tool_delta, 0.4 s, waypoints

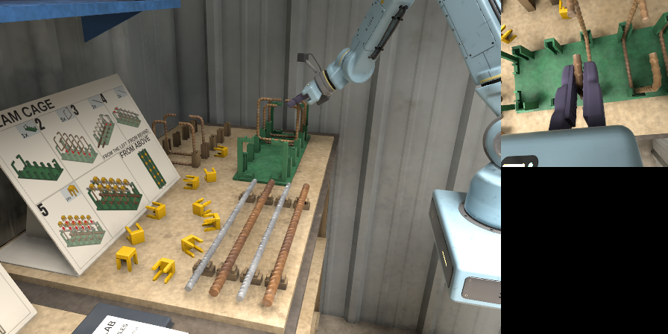R 120 288 1147, -79 57 22, 27 0 96, 8. Base. Camera 468, 0 39 92, 100 0 0

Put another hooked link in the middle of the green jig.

R470503521502500503492
